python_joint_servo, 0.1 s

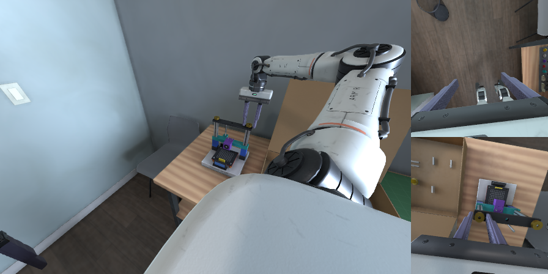R joints 38 118 -52 79 -67 85 -124, 220 -698 264, 0 0 -100, 100 2 0, 39. L joints 85 25 -79 92 -94 99 -115, 479 95 192, 0 0 -100, 0 -100 0, 128. Torso joints 405. Base. Head -60 34. Camera 114 -77 592, 41 -72 -57, -87 -50 0
right.servo_j([0.664, 2.063, -0.902, 1.378, -1.164, 1.485, -2.157])
right.gripper.move(0.039)
left.servo_j([1.481, 0.444, -1.382, 1.599, -1.648, 1.722, -1.999])
left.gripper.move(0.128)
torso.move(0.405)
base.move(0.000, 0.000, 0.000)
head.move(-1.051, 0.601)

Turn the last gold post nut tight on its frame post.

right.servo_j([0.663, 2.063, -0.901, 1.376, -1.163, 1.485, -2.162])
right.gripper.move(0.018)
head.move(-1.049, 0.601)
